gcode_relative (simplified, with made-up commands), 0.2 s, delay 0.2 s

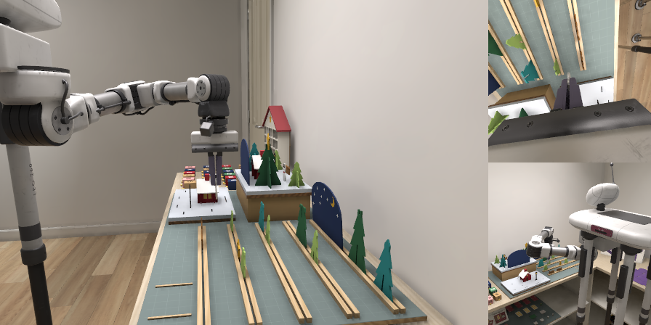R 611 47 145, 0 -1 -100, -100 1 0, 3. Base. Camera 571 -772 334, 13 98 -17, 99 -14 -1

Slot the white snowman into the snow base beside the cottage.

G91 G1 X-13.8 Y46.5 Z4.0 A0.0 B0.0 C0.0 S0.0
